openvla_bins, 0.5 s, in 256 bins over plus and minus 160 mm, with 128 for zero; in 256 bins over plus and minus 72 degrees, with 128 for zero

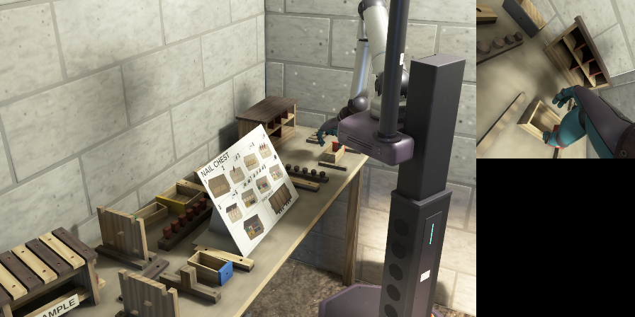R 385 -60 2102, 16 77 62, -86 -19 47, 59, tips 15 10 125, 24 84 126, 6 83 125, -10 40 66, -22 39 59. Base. Camera 930, -3 -90 -43

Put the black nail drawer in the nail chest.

35 138 99 119 118 140 99 128 131 128 128 120 128 128 121 128 128 128 128 128 128 128 128 128 128
